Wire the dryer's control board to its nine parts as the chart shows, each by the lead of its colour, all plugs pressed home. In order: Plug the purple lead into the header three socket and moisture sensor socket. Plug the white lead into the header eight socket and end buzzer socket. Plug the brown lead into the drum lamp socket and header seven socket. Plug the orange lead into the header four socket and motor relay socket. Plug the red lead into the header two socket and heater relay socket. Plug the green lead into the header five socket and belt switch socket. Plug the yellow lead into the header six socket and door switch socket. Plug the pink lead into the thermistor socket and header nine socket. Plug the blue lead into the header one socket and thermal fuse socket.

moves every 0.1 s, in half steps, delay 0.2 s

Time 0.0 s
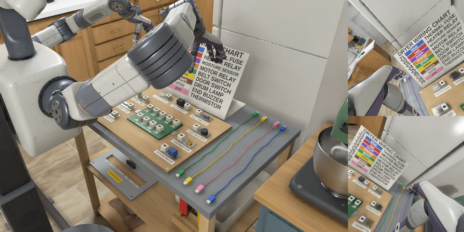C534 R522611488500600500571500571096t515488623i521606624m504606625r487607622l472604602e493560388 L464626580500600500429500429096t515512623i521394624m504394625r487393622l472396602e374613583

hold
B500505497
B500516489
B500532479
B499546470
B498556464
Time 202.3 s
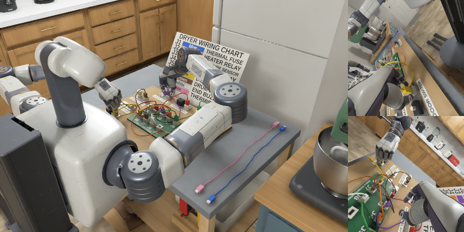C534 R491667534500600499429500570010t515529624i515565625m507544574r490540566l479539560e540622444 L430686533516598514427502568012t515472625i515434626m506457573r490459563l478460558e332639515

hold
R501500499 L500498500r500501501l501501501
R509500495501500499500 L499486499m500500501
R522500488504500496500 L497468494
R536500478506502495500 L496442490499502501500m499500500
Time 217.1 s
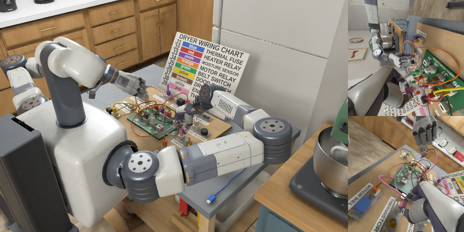C534 R506684493491599493429499570001t515536623i517559625m507545562r490543556l478542551e562628407 L466660522554564555429500570005t516468624i516441625m507456566r490458558l479459553e344632524

hold
hold
hold
R500506497499510496500
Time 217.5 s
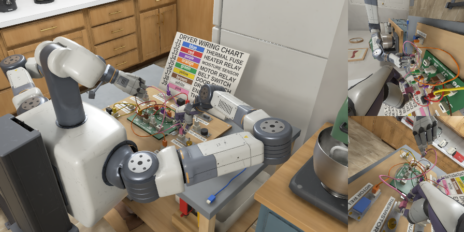C534 R505684493491599493429499570002t515536624i517560625m507545562r490543556l478542551e562628407 L466660522554564555429500570005t516468624i516441625m507456566r490458558l479459553e344632524

R499502499496518490500
R500502497496516490500
R501502499497506494500
R503502497499496499500t503516495
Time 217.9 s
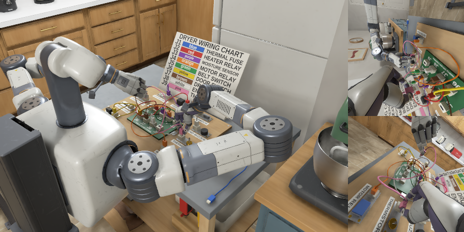C534 R505684493494600492434502575002t515535624i517561625m507545562r490543556l478542551e562626407 L466660522554564555429500570005t516468624i516441625m507456566r490458558l479459553e344632524

R503504497499490501500
R500504500499490501500
R497504503500496500500
R499504501500510500500
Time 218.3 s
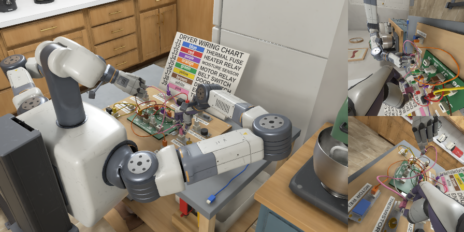C534 R505684493495600492432503573003t516535624i517561625m507545562r490543556l478542551e562625407 L466660522554564554429500570005t516468624i516441625m507456566r490458558l479459553e344632524

R500506500503520500500
R504506496503518500500
R503506494
R503508497501496501500
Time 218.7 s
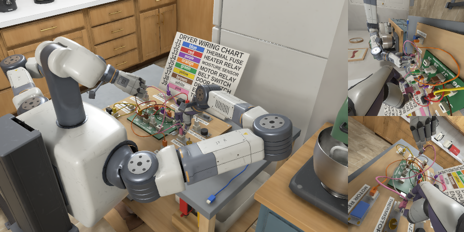C534 R505684493495600493437502578003t516535624i517560625m507545562r490543556l478542551e562625407 L466660522554564555429500570005t516468624i516441625m507456566r490458558l479459553e344632524

R501510499499490501500
R501510499499490501500
hold
hold
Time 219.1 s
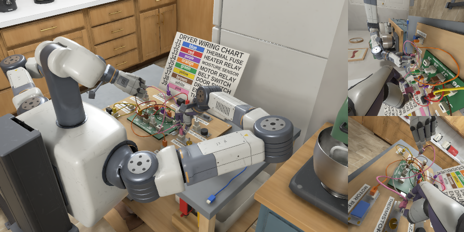C534 R506684493494600494436501577003t515535624i517560625m507545562r490543556l478542551e562625406 L466660522554564555429500570005t516468624i516441625m507456566r490458558l479459553e344632524

Lt500493498i501505499
hold
R500508500497500500500t504526489i503475488m500500501e497490506
R500508500494500497500t505531486i505470485e495486510
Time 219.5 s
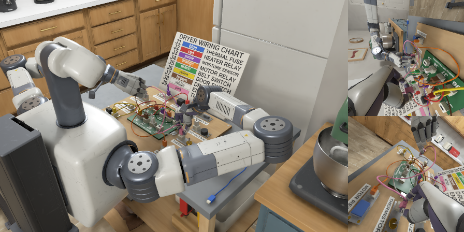C534 R506684493494600494435501576003t515535624i517560625m507545562r490543556l478542551e562626406 L466660522554564555429500570004t516467624i516440626m507456566r490458558l479459553e344632524

R500506500492500494500t505531485e492484518
R499508499492500491500i504470484
R499510499i506470485
R501512499
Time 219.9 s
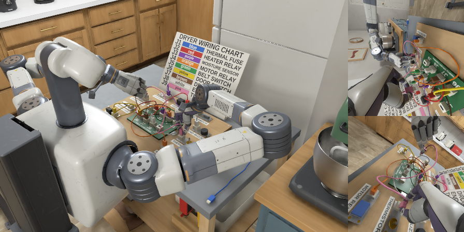C534 R505685493496600491435505576002t516536624i516560625m507545563r490543556l478542551e561624408 L466660522554564555429500570004t516467624i516440626m507456566r490458558l479459553e344632524

R504516496499500501500
R504520496500500503500
R504522496
R504524496501500501500
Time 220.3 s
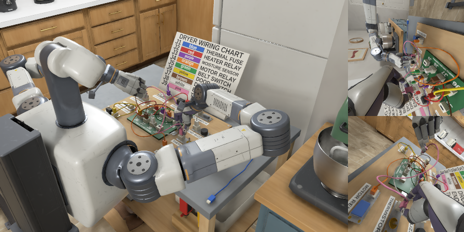C534 R505685493498599490435506576002t515536624i516560625m507545563r490543556l478542551e561623409 L466660522554564555429500570004t516467624i516440626m507456566r490458558l479459553e344632524

R504524496500496503500
R503524494499492501500t504531485m499500499
R503524494497496500500
R504520496499506499500
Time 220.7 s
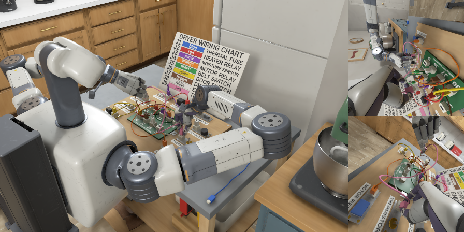C534 R506685493496600492434503575002t515536624i516560625m507545563r490543556l478542551e561624408 L466660522554564555429500570004t516467624i516440626m507456566r490458558l479459553e344632524

R506516495500512500500
hold
hold
hold
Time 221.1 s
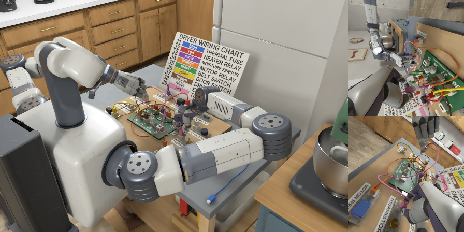C534 R505686492496600493436503577001t514537623i516561625m506545562r490543556l478542551e562625407 L466660522554564555429500570004t516467624i516440626m507456566r490458558l479459553e344632524

R504512499496498501500t502516494i503484494
R504508502494494503500t499500500i500499500
R503502503493492504500t500498500i500502500
R503498503494490505500t500497500i500503500 Lt501495499i500507498
R501496501
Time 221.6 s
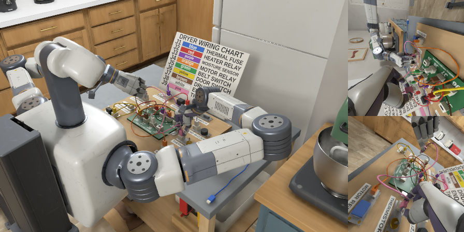C534 R505686493495600492435503576002t514536623i516562625m506545562r490543556l478542551e562625408 L466660522554564555429500570004t516467624i516440626m507456566r490458558l479459553e344632524

hold
hold
Rt500497500i499499500m500499505r500498504l500498504
Rt500496501m500498507l500499503
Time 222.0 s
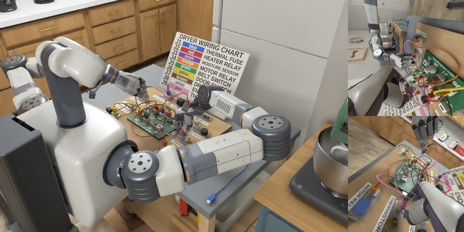C534 R506686493493599489432504573007t514533623i516565625m506545562r490543556l478542551e561626409 L466660522554564554429500570004t516467624i516440626m507456566r490458558l479459553e344632524

Rt501496501m500499504r500498507l501498506
Ri500500501m500500506r500500504
R500496500i500500501m500500505r500500504l500500503
R501490501i500499500m500500505l500500502
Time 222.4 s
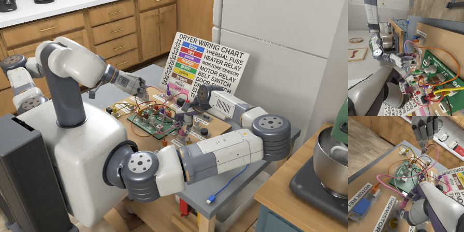C534 R506686493493599489432504573009t514530624i515565625m506543568r490541560l478540555e561626409 L466660522554564554429500570004t516467624i516440626m507456566r490458558l479459553e344632524

R501474504i500499499r500500502l500500502
R501458504m500500502
R508446506r500499501 L505500493
R518442508501500499500r500499501e496472496 L512500484500502500500
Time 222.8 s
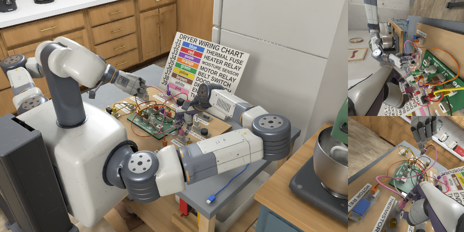C534 R506684493493599489432503573010t515529624i515564626m506543573r490541564l478539558e561626409 L466660522554564554429500570004t516467624i516440626m507456566r490458558l479459553e344632524

R536448513503500497500 L529502463
R560460518504498496500r500500501 L547504441
R583474522507496496500 L556512427
R599484526509496495500 L555526430
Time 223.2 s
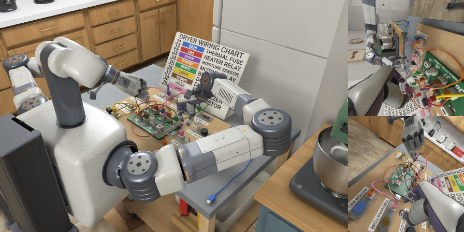C534 R509673495494599490432503573010t515529624i515564625m506543574r490540566l478539559e561621408 L469660519554564554429500571004t516467624i516440626m507456566r490458558l479459553e347632526

R605488526510496493500 L544546444e577514530
R599490526510496493500 L526566466e550532519
R580492522509498495500 L511574485e525542510
R555496515507498496500e500506503 L500568494e508544503
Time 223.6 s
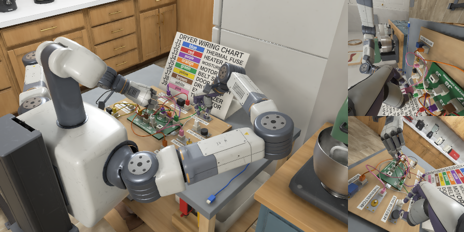C534 R527669499497600495430502572010t515529624i515564625m506543574r490540566l478539559e561623407 L479665506554565554429500571004t516467624i516440626m507456566r490458558l479459553e363632533

R531496510e498500504 L499552499e503532500
R514498503 L500530500t499494499i501507498
L500516500
hold
